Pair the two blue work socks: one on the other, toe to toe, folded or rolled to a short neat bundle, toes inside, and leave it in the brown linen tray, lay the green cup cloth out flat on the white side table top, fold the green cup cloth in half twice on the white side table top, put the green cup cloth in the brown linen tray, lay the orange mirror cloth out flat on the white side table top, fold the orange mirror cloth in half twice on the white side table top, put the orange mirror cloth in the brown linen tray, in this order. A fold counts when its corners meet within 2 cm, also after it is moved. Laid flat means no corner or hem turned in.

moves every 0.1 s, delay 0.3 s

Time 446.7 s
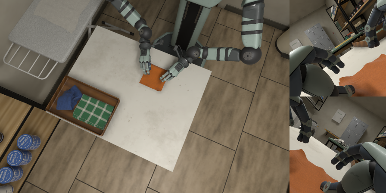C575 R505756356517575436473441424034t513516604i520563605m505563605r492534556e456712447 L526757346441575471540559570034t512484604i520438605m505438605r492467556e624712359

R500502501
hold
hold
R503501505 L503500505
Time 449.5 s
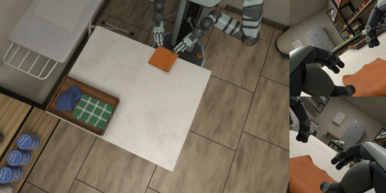C575 R525750399516574434474439425034t513516604i520563605m505563605r492534556e469728484 L546751389440574469539561569034t513484604i520438605m505438605r492467556e643739398

R504515507491500503500e510505506 L503516507491500505500e505501515
R501507502496500502500e505503503 L501507502
hold
hold
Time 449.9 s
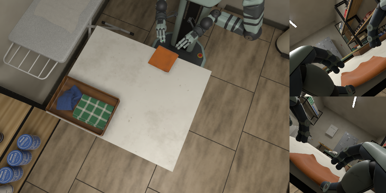C575 R528758405512563423477426436034t513516604i520563605m505563605r492534556e475730489 L549759395434562459533574558034t513484604i520438605m505438605r492467556e647740408

hold
hold
hold
R500500499
L500501499
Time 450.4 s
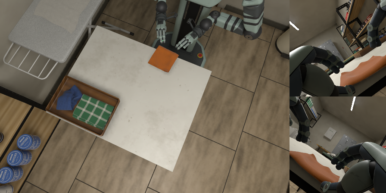C575 R527758405512562423478426437034t513516604i520563605m505563605r492534556e475730489 L549759395433562458533575558034t513484604i520438605m505438605r492467556e647740408

hold
L501500500
hold
R501501499499500500500t500497500i500503500m500503500 L500501500499500501500t500503500i500497500m500497500
R500506497497500500500t500494500i500506500m500506500 L498505496497500502500t500506500i500494500m500494500e501500504
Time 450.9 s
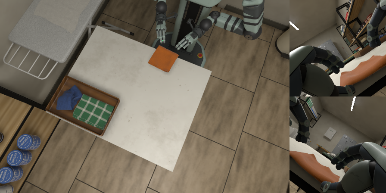C575 R527759404512562423478426437034t513516604i520563605m505563605r492534556e475730489 L549759395433562458533574558034t513484604i520438605m505438605r492467556e647740408

R499510495495500501500 L497509493495500503500e500501507
R499512493494500502500 L497512492495500503500e498502504
R499511492495499502500 L496511491496500502500e495502499
R497508489496500501500 L495508488497500502500e494502496
R495505486498500501500 L494504486498500501500
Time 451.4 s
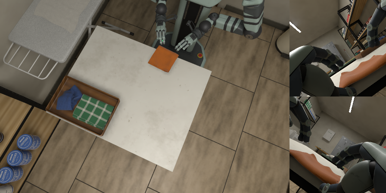C575 R527761403511558419479422441044t513511604i520568605m505568605r492534556e477732487 L548762393432558455531578554044t513489604i520432605m505432605r492467556e647740409

R494502484 L493501485
R494499485 L494499486
R495495488 L496496490
R496492493 L498492493
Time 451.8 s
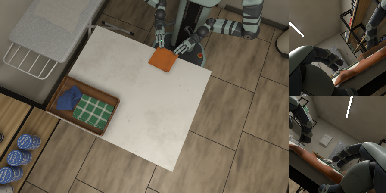C575 R525764397511554417480419445045t513510604i520568605m505569605r492534556e477734484 L546765387430554453529581551045t513490604i520432605m505432605r492467556e645741407

R498489497 L499489496
R500489499 L499488498
R500490499 L499489499
R500491499499500500500 L499491498
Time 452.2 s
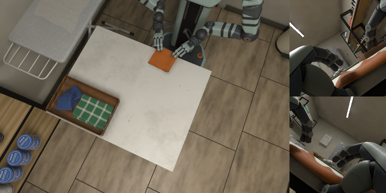C575 R523762393511555417480419444045t513510604i520568605m505569605r492534556e475733482 L544763383431555453529581551046t513490604i520432605m505432605r492467556e644740404

hold
L501498500
hold
hold
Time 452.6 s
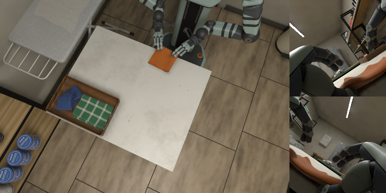C575 R523758392511554417480419445045t513510604i520568605m505569605r492534556e474732482 L543758382431555453529581551046t513490604i520432605m505432605r492467556e644740403

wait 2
R501501501t500504500i500497500m500497500 L500501500t500496500i500503500m500503500
R501502502t500506500i500495500m500495500 L500502499t500494500i500505500m500505500
R501502503i500495500m500495500 L500502498i500505500
R501502502t500505500i500495500m500495500 L500502499t500495500i500505500m500505500
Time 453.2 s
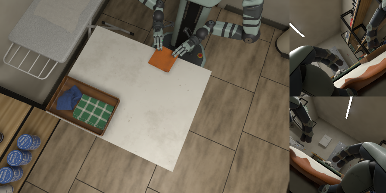C575 R523758392511554417480419445045t513511604i520568605m505569605r492534556e474732482 L543758382431555453529581551045t513490604i520432605m505432605r492467556e644740403

R501502502t500504500i500495500m500495500 L500502500t500496500i500505500m500505500
R501502502t500504500i500495500m500495500 L501502501t500496500i500505500m500505500
R501502502t500504500i500495500m500495500 L501502502t500497500i500505500m500505500
R501502502t500504500i500495500m500495500 L501502502t500496500i500505500m500505500
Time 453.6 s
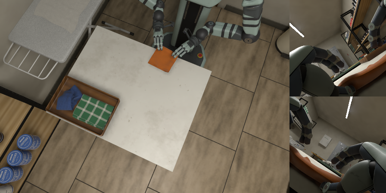C575 R523759393511554417480419445033t513517604i520562605m505562605r492534556e475732482 L543759382431555453529581551033t513484604i520438605m505438605r492467556e644740402

R501502502t500504500i500495500m500495500 L501502502t500496500i500505500m500505500
R501501502t500504500i500495500m500495500 L502502502t500496500i500505500m500505500
R501501502t500504500i500495500m500495500 L502501503t500496500i500505500m500505500
R501501502t500504500i500495500m500495500 L501501502t500496500i500505500m500505500
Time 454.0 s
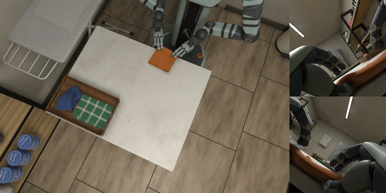C575 R524760393511554417480419445022t513521604i520556605m505556605r492534556e475732482 L543760382431555453529581551023t513479604i520444605m505444605r492467556e644740403

R501500502t500505500i500495500m500495500 L501500501t500496500i500505500m500505500
R501498501t500505500i500495500m500495500 L501498501t500496500i500505500m500505500
R500496501t500505500i500494500m500495500 L500496501t499495500i500505500m500505500
R500496501t500505500i500494500m500495500 L500496500t499495500i500505500m500505500
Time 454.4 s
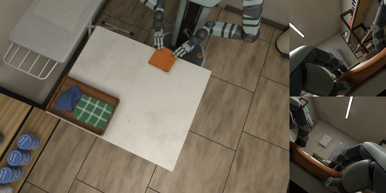C575 R524761394511554417480419445012t513526605i520550605m505550605r492534556e475733482 L544761383431555453529581551012t513475604i520450605m505450605r492467556e644740403

R500496501t500506500i500494499m500494500 L500496500t500495500i500506500m500505500
R501496500t500507499i499493498m500493499 L501496501t500494500i499506499m500506500
Rt500505499 L501497501i499506498m500506499
Rt500512496i497493497m499494496r500500499 Lt500490497i498505498m500505497r500500499
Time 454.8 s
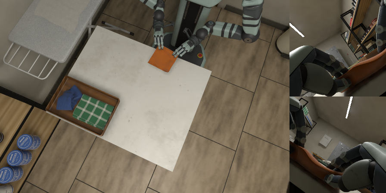C575 R524760394511554417480419445004t513529605i521545606m505545606r492534556e475732482 L544760383431555453529581551004t513472605i521455606m505455606r492467556e644740403

Rt501519493i496490496m499491494r500500497 Lt501482494i497508497m499508495r500500498
Rt502524491i496489495m499489493 Lt502476491i496511495m499511493r500500497
Li496512495
Rm497489494r500500498 Lr500500498
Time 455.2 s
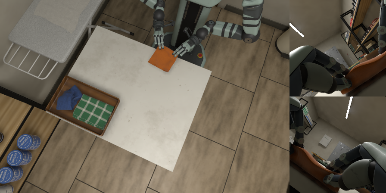C575 R524759394511554417480419445002t513528606i521543606m506544607r492534555e475732482 L544759383431555453529581551002t513472606i521457606m506457607r492467555e644740403

Rr500500498 Lr500500498
Rr500500498 Lm503510495r500500498
Ri496489496r500500498 Lr500500498
R499497499501500500500r500500498 L500498499r500500498
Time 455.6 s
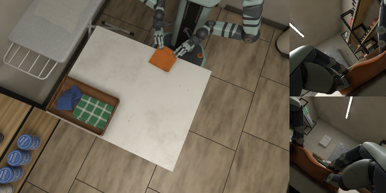C575 R524759394511554417480419445002t513529605i521542606m506544606r492534552e475732482 L544759383431555453529581551001t512471606i521458606m501458606r492467552e644740403

R497490494504502499500r500500498e497497502 L497491494503502498500r500499498e505495493
R494482489507503497500r500501498 L494483489507504496500r500499498e507491485
R493477486509503497500 L493477485508505496500e505490480
R491473483509502497500 L491474483508504496500r500499498
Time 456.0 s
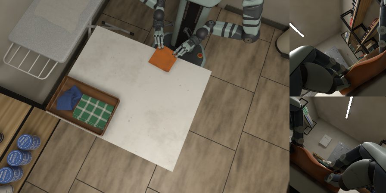C575 R524758394511555417480420444002t513529606i520542606m505544606r492534550e474732482 L543759382431555454529580552001t512472606i520458606m501458606r492467550e645739402

R488470479507501497500r499501499 L489471480507502496500
R486468476506500497500 L487468477506500496500r500499499
R485467474506499498500 L486466476505499497500r500499499
R485467474505498499500r500501499 L485466476504499497500r500499500
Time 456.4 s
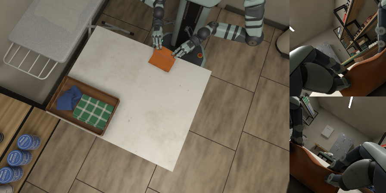C575 R520748387510564424474428435002t513529606i519542606m505544606r492535548e470729479 L540749376432564464537572559001t512472606i520458606m501458606r491465548e645735393

R484468474504498499500 L485468475504499498500e480494478
R484470472503498499500 L485470474503498498500e480492478
R482471469503498499500 L483471472502497498500e479488474
R481474467502497499500 L482473470502497499500e481483471
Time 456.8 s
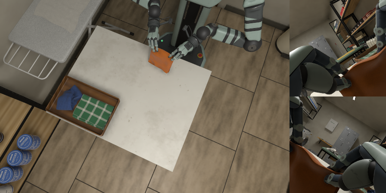C575 R514735376514570430473434430002t513529606i519542606m505544606r491536547e461722470 L534736366436570468540566564001t512472606i520458606m501458606r491464547e638733383

R479475465501497499500 L481475467501497500500e484480471
R478477465501497499500 L481476467501497500500e486480474
R479478466501497499500 L481477469501497500500e486482480
R481479468501497500500 L483479471500497500500e486486485
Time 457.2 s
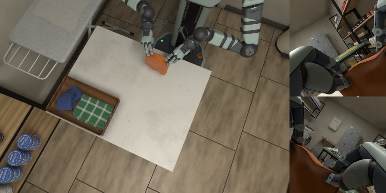C575 R506724363517572433475437427002t513529606i519542606m505544606r491537546e451706462 L526724353439572468539563568001t512472606i520458606m501458606r491464547e630727372

R486484475501497500500 L487484477500498500500e488491491
R491489483 L491489484e490496495
R496494492 L497494493500499500500
L500497499
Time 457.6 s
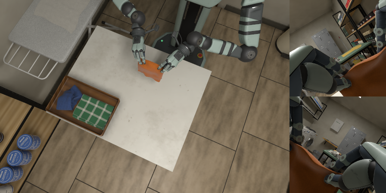C575 R497714348520572434478438425002t513529606i519542606m505544606r491537546e447695456 L518716339440573466536562570001t512472606i520458606m501458606r491464547e624721365

L501499502500500500500
hold
hold
hold
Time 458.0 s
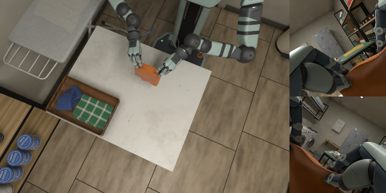C575 R495712345521573435479438424002t513529606i519542606m505544606r491537546e447694455 L516713336441573465535562570001t512472606i520458606m501458606r491464547e623720364

hold
R502500501
L502499502
hold
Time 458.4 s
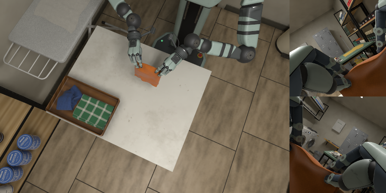C575 R495713345521573435479438424002t513529606i519542606m505544606r491537546e447694455 L516713336441573466535562570001t512472606i520458606m501458606r491464547e623720365

hold
hold
hold
hold
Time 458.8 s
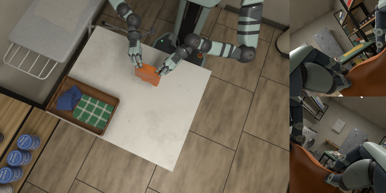C575 R495713345521573435479438424002t513529606i519542606m505544606r491537546e447695455 L516713336441573466535562570001t512472606i520458606m501458606r491464547e623720365

hold
hold
hold
hold
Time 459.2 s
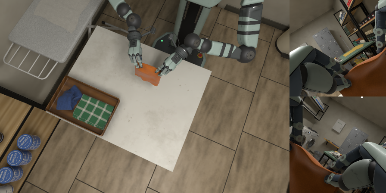C575 R495713345521573435479438424002t513529606i519542606m505544606r491537546e447695455 L516713336441573466535562570001t512472606i520458606m501458606r491464547e623720365

hold
hold
hold
hold
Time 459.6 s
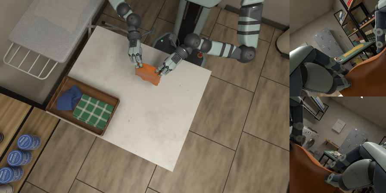C575 R495713345521573435479438424002t513529606i519542606m505544606r491537546e447695455 L516713336441573466535562570001t512472606i520458606m501458606r491464547e623720365

B505496500
B515490500
B527481500
R496502498 B537474500
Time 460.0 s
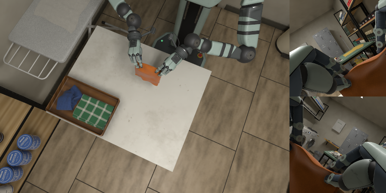C575 R495713345521573435479438424002t513529606i519542606m505544606r491537546e447695454 L516713336441573466535562570001t512472606i520458606m501458606r491464547e622720364

L495502498 B545468501
B550464501
B552463500
R502498503 B551464500
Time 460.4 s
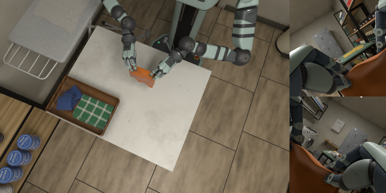C575 R483713338521573435479438424002t513529606i519542606m505544606r491537546e432695445 L505713329441573465535562570001t512472606i520458606m501458606r491464547e607720355

R503498503500500500500 B548466500
R502499501 B541471501
B533477500
B523484500
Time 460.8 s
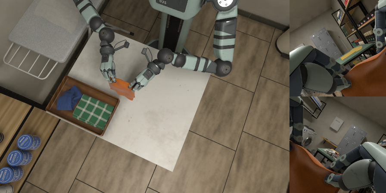C575 R460713324521573435479438424002t513529606i519542606m505544606r491537546e409694432 L481713315441573465535562570001t512472606i520458606m501458606r491464547e585720342

B511492500
hold
hold
B500500500
